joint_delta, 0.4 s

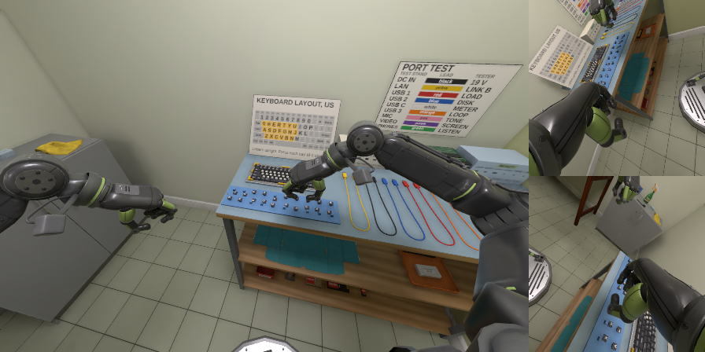R joints 72 63 -59 115 101 -71 -20, 418 -189 143, 1 0 -100, 35 94 0, 11, tips 17 29 106, 17 65 108, 6 43 74, -10 40 66, -22 39 60. L joints 67 62 -53 115 100 -74 -20, 413 191 138, -1 0 -100, -34 94 0, 11, tips 17 -28 106, 18 -65 108, 6 -43 74, -10 -40 66, -22 -39 60. Torso joints 362. Base. Camera 105 -17 515, 75 -16 -64, -20 -98 0

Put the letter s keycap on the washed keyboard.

R500497499495499499498501t500500500i500500500m500500500r500500500l501500500 L500497499495500499497501t500500500i500500500m500500500r500500500l501500500 B509502489
